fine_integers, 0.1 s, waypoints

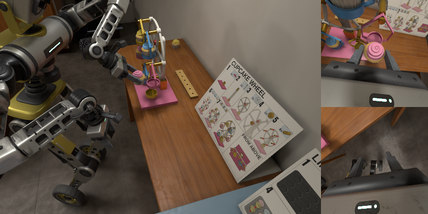R 388 -213 139, 17 18 -97, 20 -97 -14, 64. L 415 71 208, 69 30 -66, 40 -92 0, 58. Base. Camera 670 -656 768, -15 70 -70, 98 21 0
38801,-21284,13872,-29519,-2837,-2849,6363,41482,7121,20833,-26658,-5577,-12051,5789,0,0,0

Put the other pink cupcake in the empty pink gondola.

38735,-21299,13876,-29517,-2838,-2852,6363,45329,8751,21002,-26786,-5717,-11979,5404,22,-7,-3
